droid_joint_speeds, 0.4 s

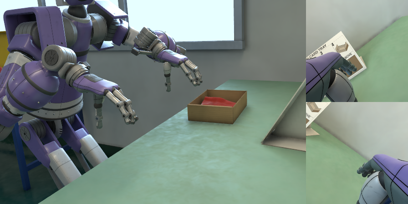R joints 29 44 15 133 38 -80 20, 474 -319 963, 26 0 -96, 96 0 26, 96, tips 15 -12 123, 21 104 125, 4 106 126, -13 107 122. L joints 82 36 -63 136 19 -99 68, 476 60 967, 26 -2 -97, -96 9 -26, 96, tips 15 12 123, 21 -106 124, 4 -106 125, -13 -106 121. Torso joints 412. Base. Camera 988 -955 1228, -51 82 -27, 86 51 -8

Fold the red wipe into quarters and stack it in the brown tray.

[0.00, 0.00, -0.01, 0.00, 0.00, 0.00, 0.00, 0.00, 0.000, 0.000, 0.000, 0.000, 0.000, 0.000, 0.000, 0.000, 0.000, 0.000, 0.000, 0.000, 0.00, 0.00, 0.00, 0.00, 0.00, 0.00, 0.00, 0.00, 0.000, 0.000, 0.000, 0.000, 0.000, 0.000, 0.000, 0.000, 0.000, 0.000, 0.000, 0.000, 0.000, -0.019, -0.086, -0.002]
